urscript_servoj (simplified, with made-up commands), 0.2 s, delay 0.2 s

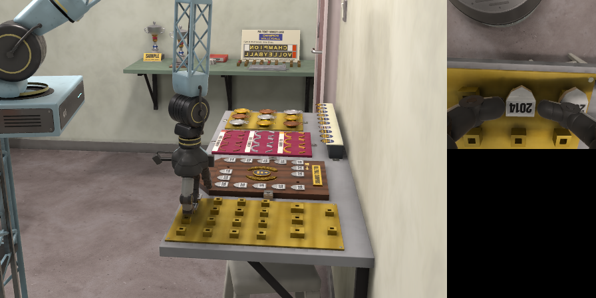R joints -7 49 -1 135 -34 -5 -39, 475 54 20, 0 4 -100, 19 98 4, 38, tips 0 -32 158, 30 125 157, 0 30 160, -30 122 159. Torso joints 588. Base. Camera 469 -1408 651, 6 95 -30, 100 -7 0
servoj([-0.1183, 0.8500, -0.0156, 2.3586, -0.5903, -0.0902, -0.6865])
rq_move(191)
set_thumb([0.000, -0.032, 0.158])
set_index([0.030, 0.125, 0.157])
set_middle([0.000, 0.030, 0.160])
set_ring([-0.030, 0.122, 0.159])
set_torso([0.588])
set_base([0.000, 0.000, 0.0000])

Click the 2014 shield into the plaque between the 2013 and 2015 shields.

servoj([-0.1192, 0.8503, -0.0161, 2.3584, -0.5900, -0.0905, -0.6864])
rq_move(204)
set_thumb([0.000, -0.029, 0.157])
set_index([0.030, 0.123, 0.158])
set_middle([0.000, 0.024, 0.159])
set_ring([-0.030, 0.124, 0.158])
